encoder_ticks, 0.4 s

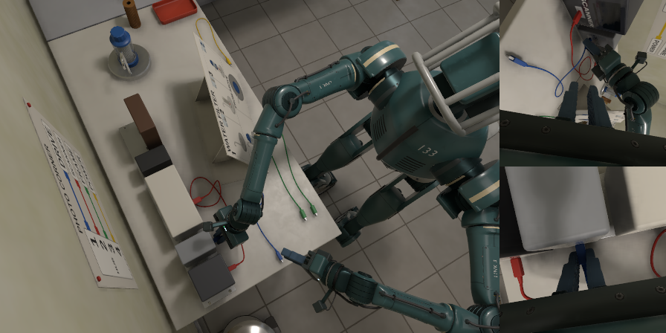R joints 99 7 -123 57 -85 55 -122, 658 -74 53, 40 -3 -92, -7 -100 0, 12. L joints 88 52 -93 105 106 -30 -110, 532 80 167, 39 -75 -53, 26 -46 85, 16. Torso joints 301. Base. Camera 732 68 1134, -24 -25 -94, -84 54 7
3173,2124,648,2701,1080,2669,654,12,3048,2644,995,3241,3249,1708,794,16,301,0,0,2048

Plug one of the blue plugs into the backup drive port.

3179,2132,643,2723,1068,2658,673,0,3048,2644,995,3240,3249,1708,795,16,301,0,0,2048
